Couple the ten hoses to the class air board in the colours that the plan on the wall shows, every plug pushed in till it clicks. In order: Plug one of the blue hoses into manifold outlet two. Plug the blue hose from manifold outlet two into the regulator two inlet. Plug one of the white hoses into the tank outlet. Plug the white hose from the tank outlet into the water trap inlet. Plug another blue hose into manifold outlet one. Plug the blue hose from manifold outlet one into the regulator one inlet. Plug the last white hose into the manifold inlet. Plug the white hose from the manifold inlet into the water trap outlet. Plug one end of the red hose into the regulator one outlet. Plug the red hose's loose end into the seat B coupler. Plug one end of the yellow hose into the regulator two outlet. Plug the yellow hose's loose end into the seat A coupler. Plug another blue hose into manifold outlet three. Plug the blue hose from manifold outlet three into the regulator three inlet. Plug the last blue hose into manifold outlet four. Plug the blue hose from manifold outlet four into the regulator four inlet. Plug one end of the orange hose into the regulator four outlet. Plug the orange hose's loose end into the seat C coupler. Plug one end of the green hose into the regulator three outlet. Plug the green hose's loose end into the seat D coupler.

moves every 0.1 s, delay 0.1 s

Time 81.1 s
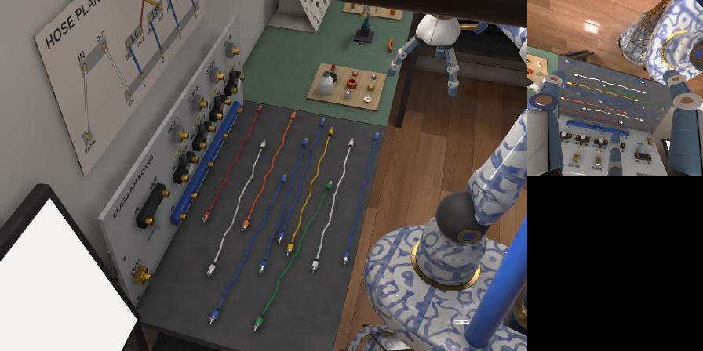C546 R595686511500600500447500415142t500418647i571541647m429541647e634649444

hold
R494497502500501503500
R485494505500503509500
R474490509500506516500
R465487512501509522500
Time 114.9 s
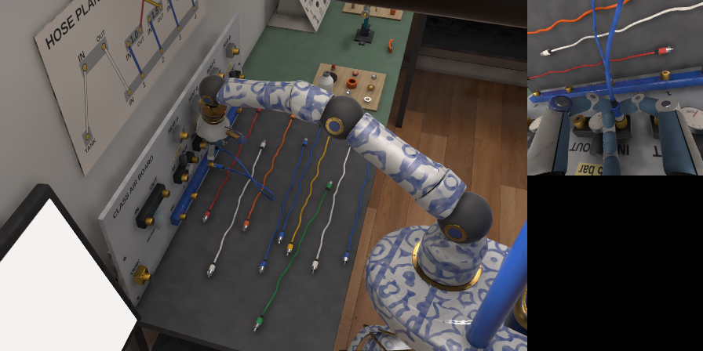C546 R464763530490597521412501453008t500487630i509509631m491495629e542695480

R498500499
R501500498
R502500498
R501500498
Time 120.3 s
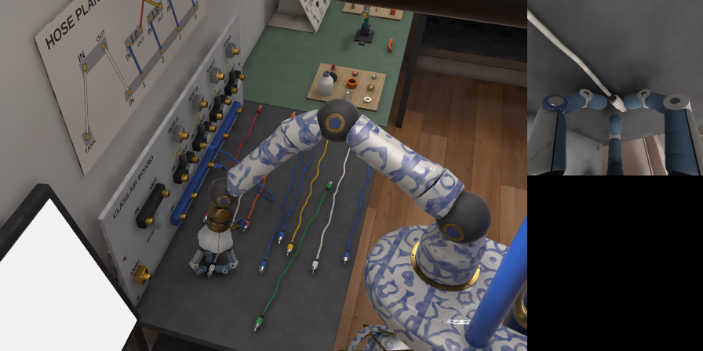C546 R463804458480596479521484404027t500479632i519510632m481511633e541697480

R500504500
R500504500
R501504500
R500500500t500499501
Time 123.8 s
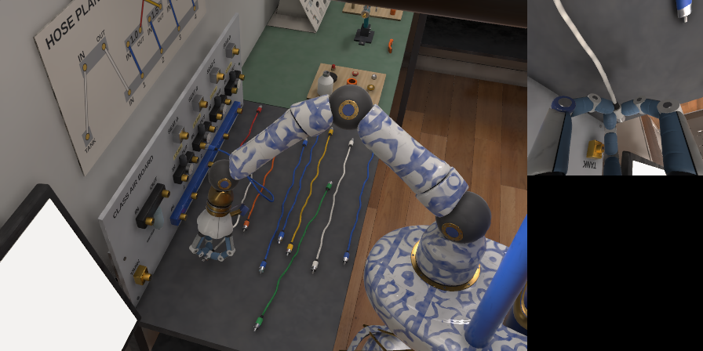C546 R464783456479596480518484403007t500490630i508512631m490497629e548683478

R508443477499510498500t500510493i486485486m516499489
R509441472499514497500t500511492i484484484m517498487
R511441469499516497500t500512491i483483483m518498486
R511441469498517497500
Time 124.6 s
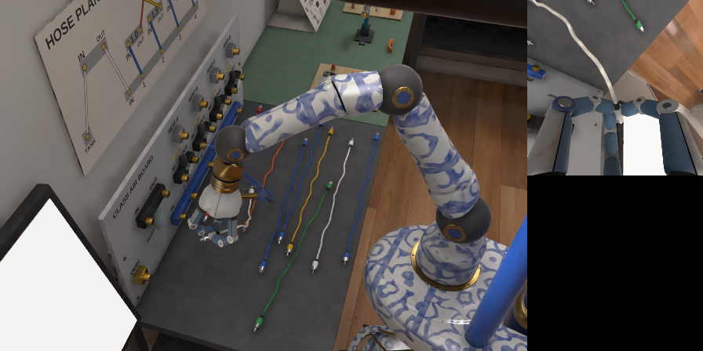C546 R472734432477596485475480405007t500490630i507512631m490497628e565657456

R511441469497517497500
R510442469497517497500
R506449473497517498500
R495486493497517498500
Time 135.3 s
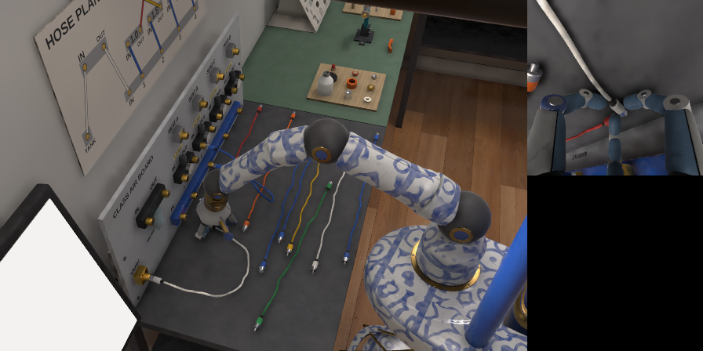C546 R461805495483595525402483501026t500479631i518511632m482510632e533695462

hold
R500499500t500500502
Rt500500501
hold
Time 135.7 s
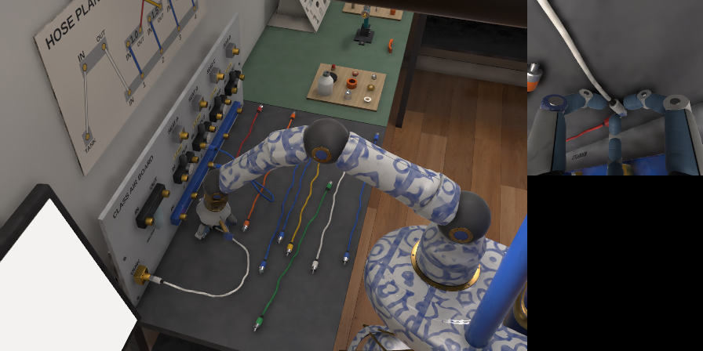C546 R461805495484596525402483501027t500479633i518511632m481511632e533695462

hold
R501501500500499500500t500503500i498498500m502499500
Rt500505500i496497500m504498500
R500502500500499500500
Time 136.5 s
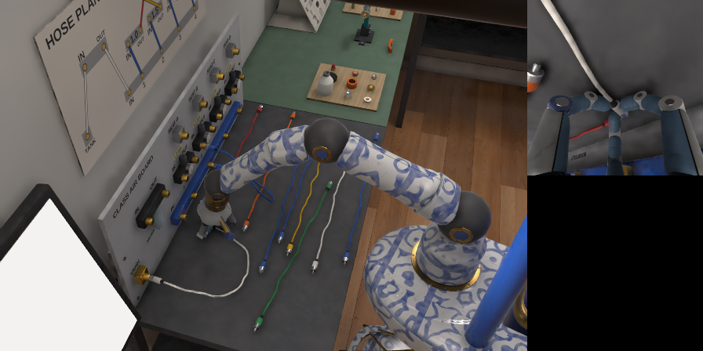C546 R461805495483596524401483500016t500485632i514509633m485508633e533695462

Rt500510493i484490488m517491487
Rt500515489i478486481m522487481
R500500500m522489481
R501496500t500510494i482488487m515498490
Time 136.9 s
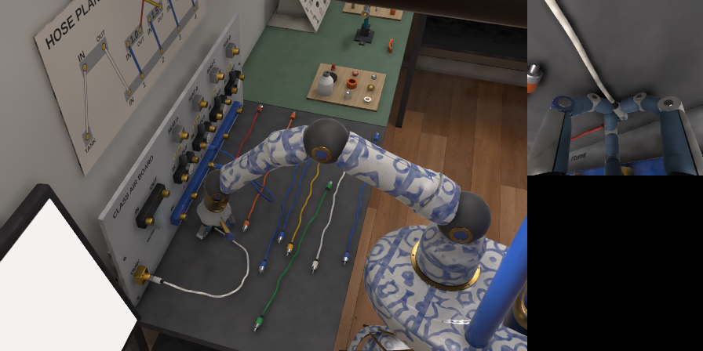C546 R461806495484596524401483500007t500490630i509511630m490497628e533695462

R501492500t500508496i487487490m513501494
R503488499
R505485499t500508495m513501493
R506482499
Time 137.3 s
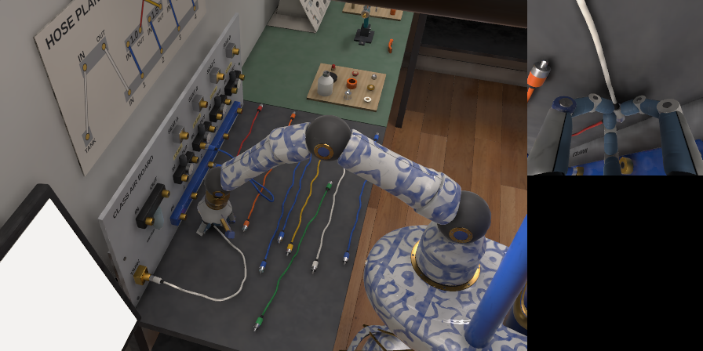C546 R463801495483595525402483500007t500490630i508512631m490497629e535691462

R506482498
R504488499
hold
R500499500
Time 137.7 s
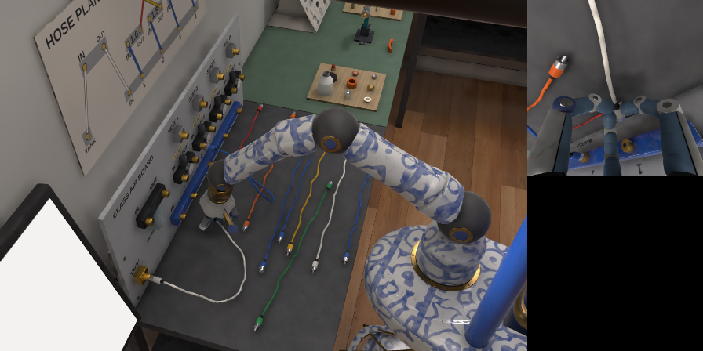C546 R464796494483595525402483500007t500490630i508512631m490497629e537687461

hold
hold
hold
R500489500
R500477498
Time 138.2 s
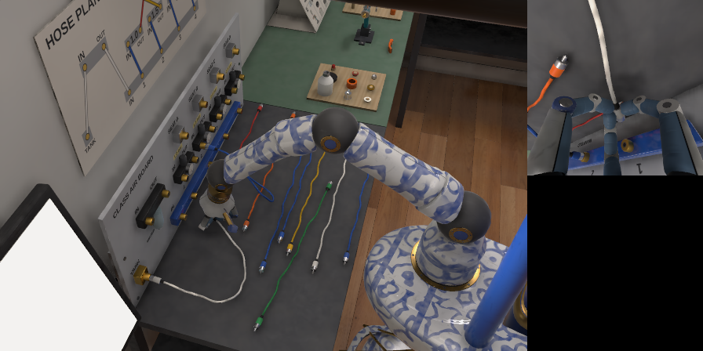C546 R464795494483596524401483500007t500490630i508512631m490497629e537686461

R502466492499498501500
R504460485498496501500
R506454475497494501500t500509494i486485488m514500491
R507452466496491501500t500510492i485484485m516499488
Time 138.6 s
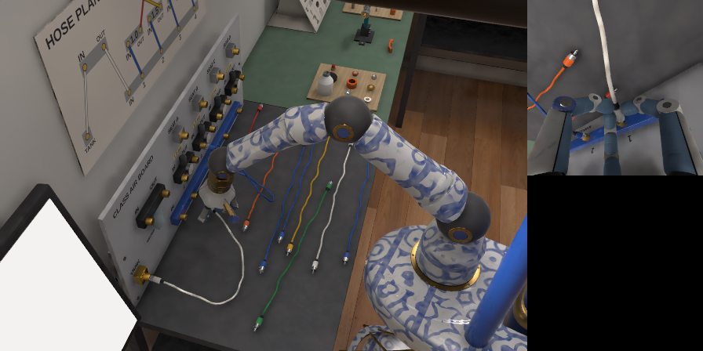C546 R465779488480596521402481495007t500490630i508512631m490497629e545675459

R508453458494490501500t500512491i483483483m518498487
R509454455494489501500t500512490i482483481m519498485
R509455454494489500500i482483482
R509456454494489500500i483482482
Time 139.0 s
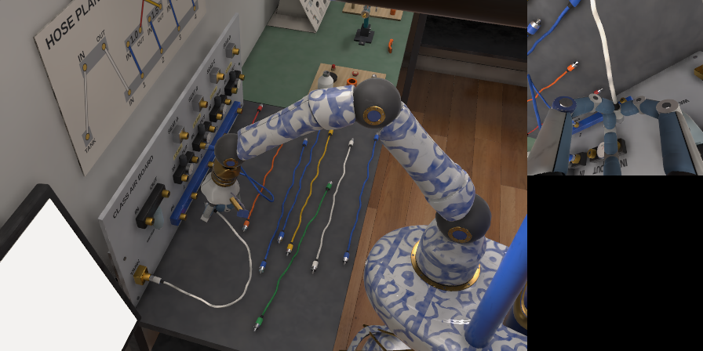C546 R469759470476596511404478482006t500491630i507512631m490497629e556663455

R509456453494489500500
R507457453494489500500
R494465456494489500500
R480476462494489499500
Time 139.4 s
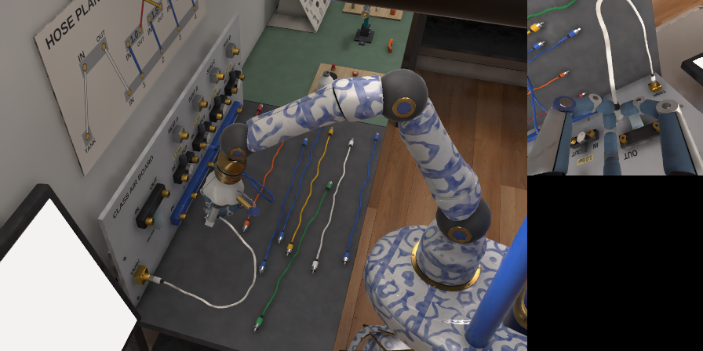C546 R470742450474596500408475469006t500491630i507512631m490497629e564657451

R466499481494490499500
R459519500495492500500
R460525511
R464521511
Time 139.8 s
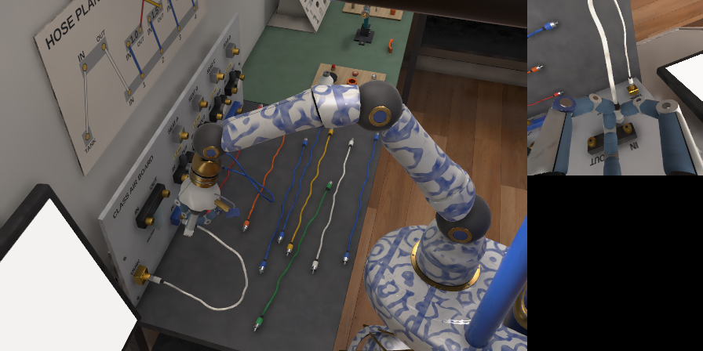C546 R455746447476597491412474461006t500491630i507512631m490497629e550668455

R471514509
R477510508500500501500
R486505505
Rt500510493i485482484m517499488
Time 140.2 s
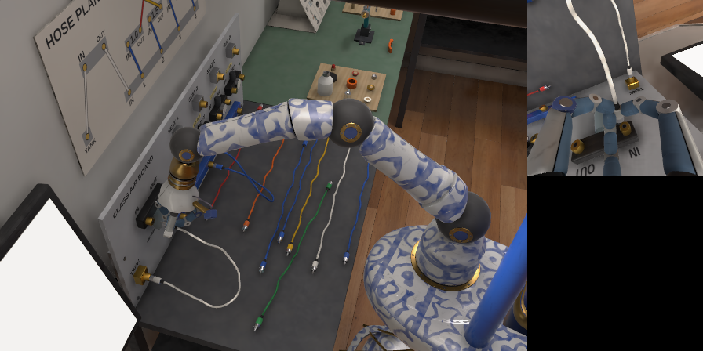C546 R445750450476597491412474460006t500491630i507512631m490497629e541678455

Rt500507495i489484488m513502492
hold
hold
R496500501499497498500
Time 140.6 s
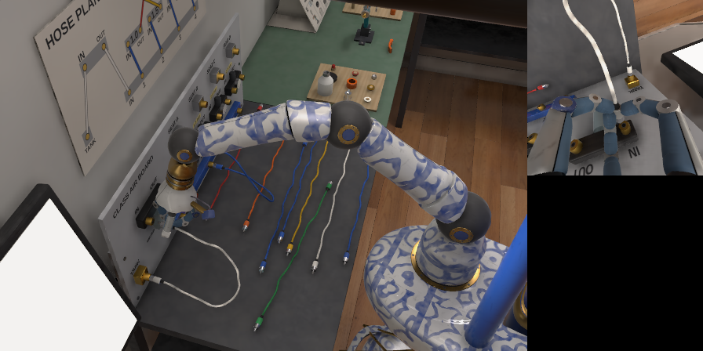C546 R445750450475596491412474460007t500490630i507512631m490497629e541678455

R493500502499494497500
R492501502
R495500501
R496499501
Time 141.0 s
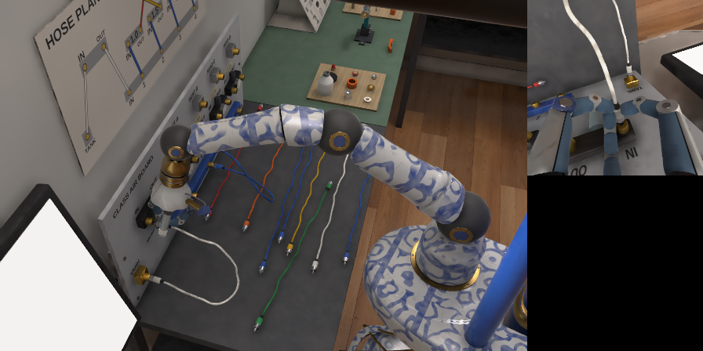C546 R443751451478597489414476456007t500490630i507512631m490497629e537684456

R494499502
R493500502t500508495i488484487m514501491
R491500503500500500500t500512493i484484485m517499489
R490500503t500514491i482483483m519499487
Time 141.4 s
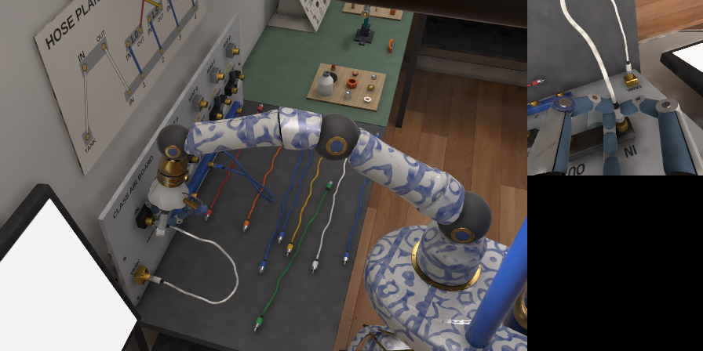C546 R441750451479597489414476456007t500489631i508510631m490496629e535687455

R489501504t500515490i481483481m520498485
R488501504
R490501503
R490502503
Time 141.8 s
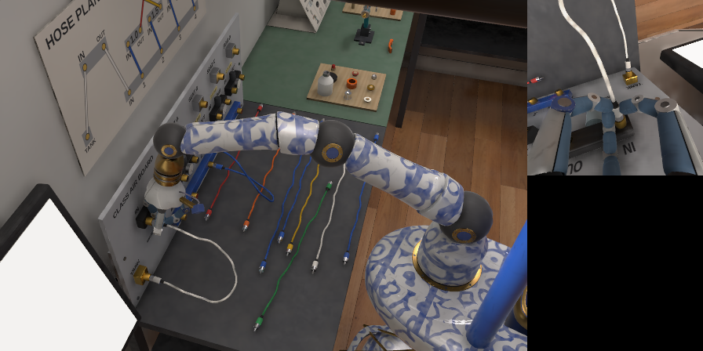C546 R439750452479597489414476456007t500488631i508509632m491494630e533691454

R491502503
R495502502
R498502501
R500502501
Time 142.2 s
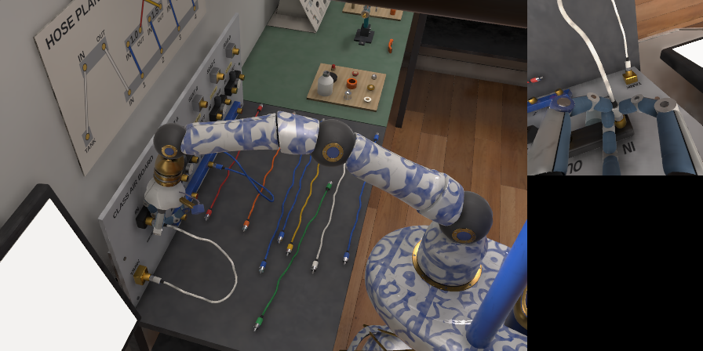C546 R439750452478597489414475456007t500488631i508509632m491494630e534688455

R501502500
hold
R500501500t500516488i480483480m521498483
hold
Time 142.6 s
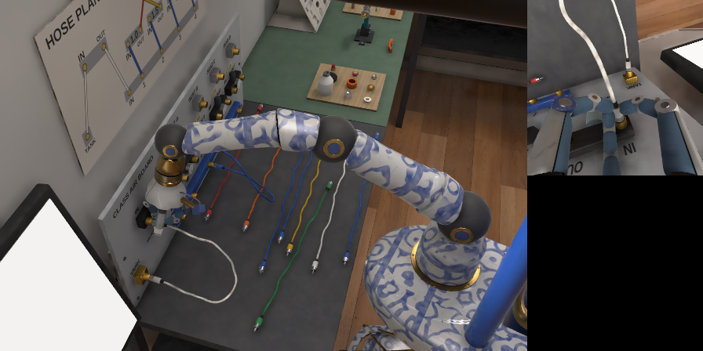C546 R440750452478597489414475456007t500489631i508510632m491495630e535687455

hold
Rt500516489m520497483
Rt500510493i487486487m514500489
R499501501t500498499i500494496m502507498
Rt500490501i510500500m491512502
Rt500488502i512500501m489514503
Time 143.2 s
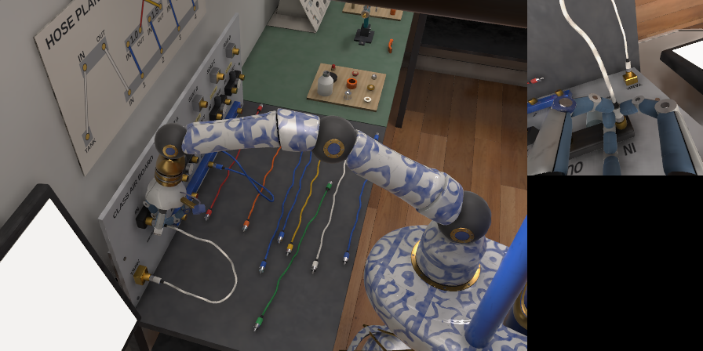C546 R440750452478597489414476456008t500488631i508511632m490496629e535688455

Rt500491502i511502501m488516504
Rt500497501i507501501m487517505
Ri502500500m487517505
R497502500499499499500i499499500m487519506
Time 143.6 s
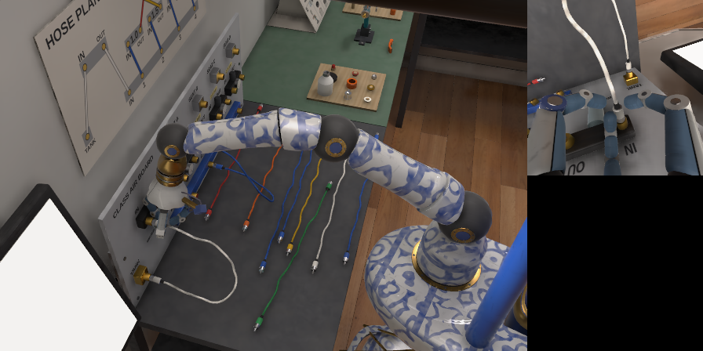C546 R441750452478597489414475456023t500478633i520512633m486501628e535686455

R496502500m487520507
Rm487521508
R496503500m485520508
R497503500m485521508
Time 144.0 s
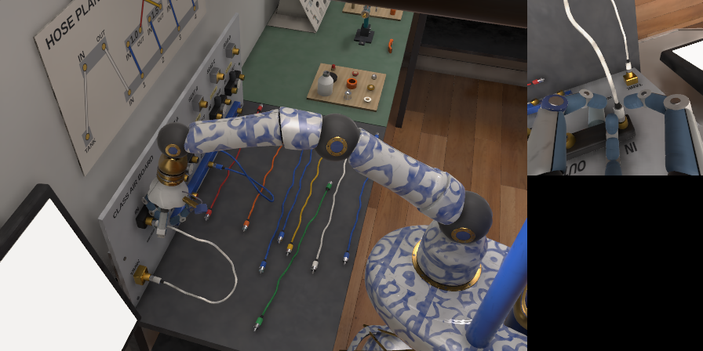C546 R441750452478597489414475456023t500479633i519511632m485504628e536686455

R499502499m484522508
R501500498m484523508
R504496497m486523508
R506491496m488521507
